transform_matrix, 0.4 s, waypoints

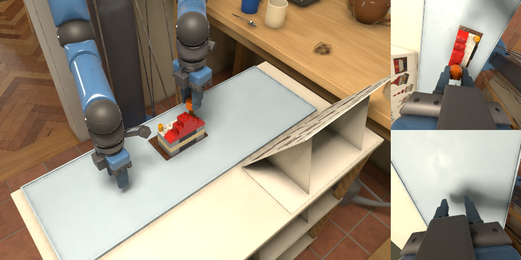R 462 -327 60, 0 0 -100, -100 0 0, 40. L 444 -69 171, 0 1 -100, -99 -13 0, 30. Base. Camera 974 -502 804, -51 44 -74, 63 78 3
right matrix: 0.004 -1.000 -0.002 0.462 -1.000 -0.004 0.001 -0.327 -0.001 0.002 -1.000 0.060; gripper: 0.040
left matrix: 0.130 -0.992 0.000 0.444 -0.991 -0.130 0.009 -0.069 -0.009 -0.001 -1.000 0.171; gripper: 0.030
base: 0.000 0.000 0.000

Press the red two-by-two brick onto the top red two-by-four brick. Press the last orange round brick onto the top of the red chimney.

right matrix: 0.004 -1.000 0.001 0.463 -1.000 -0.004 -0.005 -0.330 0.005 -0.001 -1.000 0.059
left matrix: 0.014 -1.000 0.003 0.451 -1.000 -0.014 0.001 -0.096 -0.001 -0.003 -1.000 0.163; gripper: 0.000
